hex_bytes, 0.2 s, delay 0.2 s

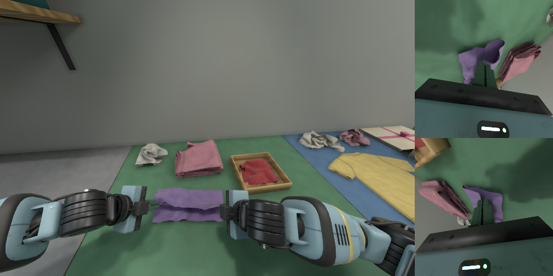R 53 453 247, -30 78 54, -2 56 -82, 2. L -176 448 257, 36 77 53, 4 -58 82, 2. Base. Head -6 34. Camera 503, 0 57 82, 100 0 0

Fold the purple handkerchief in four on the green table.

80087F81C8158067FEFFC7FB7888167DE7FF808FC7800800800800800
